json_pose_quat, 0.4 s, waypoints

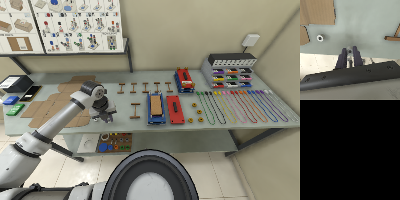R 553 222 44, 0 0 -100, 33 -94 0, 17. Base. Head 0 50. Camera 247 0 576, 64 0 -77, 0 -100 0
{"arm": {"position": [0.553, 0.222, 0.044], "rotation": [0.002, -0.985, -0.170, 0.000], "gripper": 0.017}, "base": [0.000, 0.000, 0.000], "head": [0.003, 0.873]}

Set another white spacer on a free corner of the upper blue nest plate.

{"arm": {"position": [0.555, 0.072, 0.098], "rotation": [-0.002, -0.998, -0.069, 0.000], "gripper": 0.010}, "head": [0.006, 0.872]}
